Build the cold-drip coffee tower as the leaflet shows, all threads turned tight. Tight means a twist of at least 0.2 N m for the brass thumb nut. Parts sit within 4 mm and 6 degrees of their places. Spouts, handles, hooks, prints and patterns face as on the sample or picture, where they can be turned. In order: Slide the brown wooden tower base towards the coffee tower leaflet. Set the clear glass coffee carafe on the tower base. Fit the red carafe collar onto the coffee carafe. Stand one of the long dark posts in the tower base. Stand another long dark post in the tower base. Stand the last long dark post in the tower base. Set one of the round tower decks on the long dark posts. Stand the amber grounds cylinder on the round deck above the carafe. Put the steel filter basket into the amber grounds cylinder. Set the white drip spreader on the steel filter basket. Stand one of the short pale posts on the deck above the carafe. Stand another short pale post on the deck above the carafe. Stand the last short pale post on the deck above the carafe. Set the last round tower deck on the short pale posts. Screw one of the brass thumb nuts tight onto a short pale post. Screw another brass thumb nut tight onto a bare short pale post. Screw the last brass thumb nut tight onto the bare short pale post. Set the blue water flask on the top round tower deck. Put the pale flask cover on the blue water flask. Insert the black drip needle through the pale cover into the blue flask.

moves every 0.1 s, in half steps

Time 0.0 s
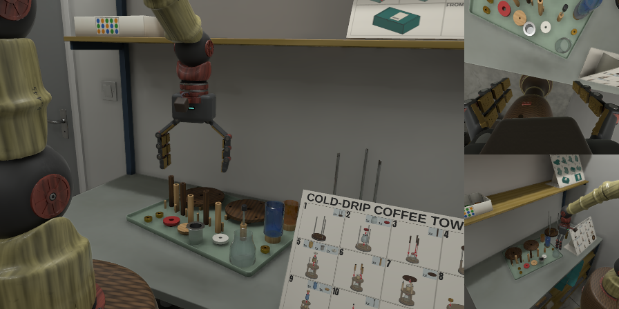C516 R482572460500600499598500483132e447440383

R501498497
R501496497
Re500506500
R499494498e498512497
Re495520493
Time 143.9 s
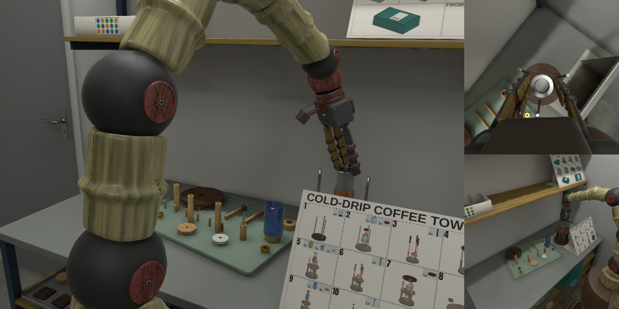C516 R579573479536593509526499403054e493471394

R496508498
hold
hold
hold
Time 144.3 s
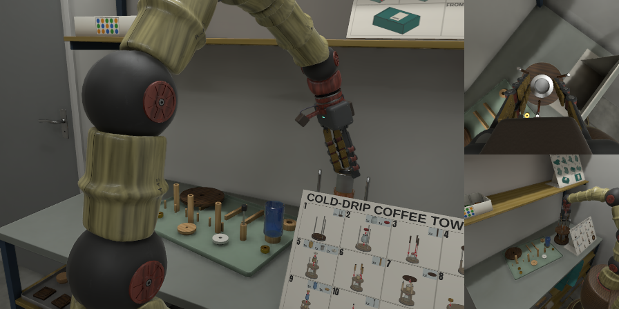C516 R579574479536593509526499403054e494471394

R499506498
R499518498
R497534499
R497540499
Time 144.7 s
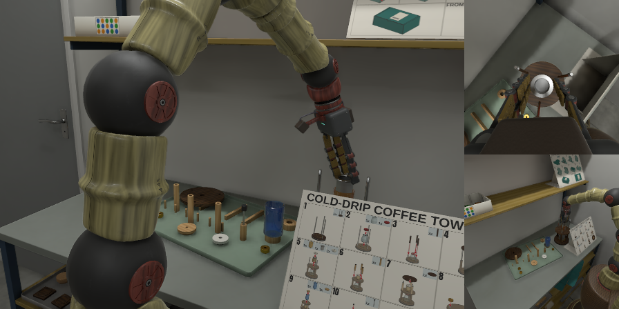C516 R579580479536593508525499403054e495472395

R497536499
R496526498
R496516498
R498508497
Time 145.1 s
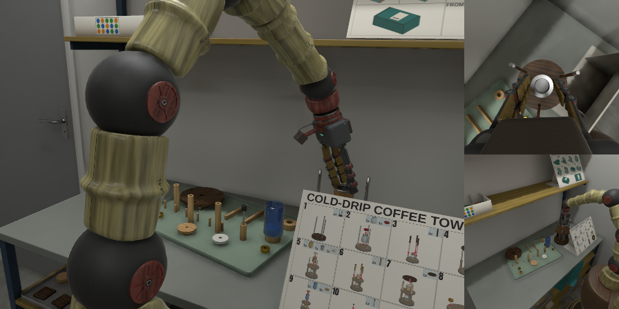C516 R579585479536593509526499403054e496474397

R498502497
hold
hold
R497496499500500500514
hold
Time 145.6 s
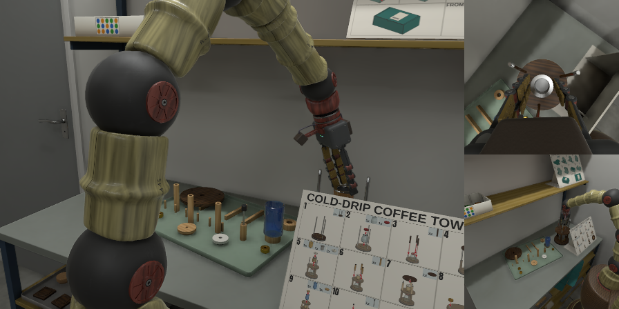C516 R579586479536593509526499403054e496474397

hold
hold
hold
hold
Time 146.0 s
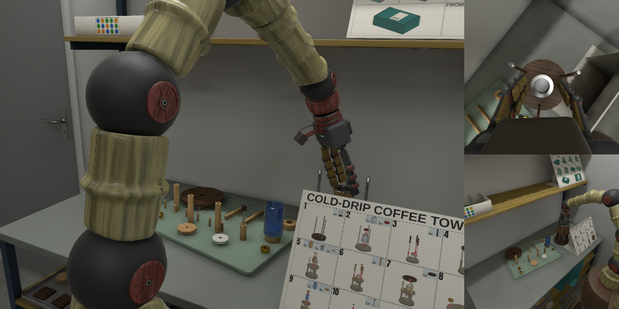C516 R579586479536593509526499403068e496474397

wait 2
R498486497
R496476498
R492470498
R482476495
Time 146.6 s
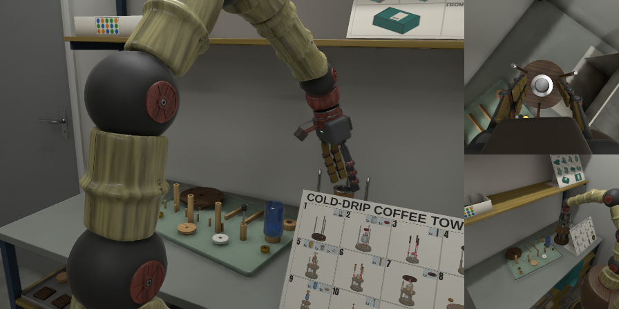C516 R578583479536593509526499403068e495473396

R458486492
R431494491
R407502491501494502500
R393508493499490503500
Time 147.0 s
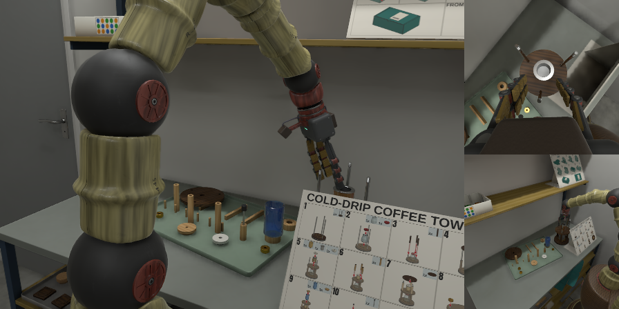C516 R566582478536593510527500404068e488470392

R389514494499486506500
R390516498497484507500
R394518507499482506500
R396522518499482506500
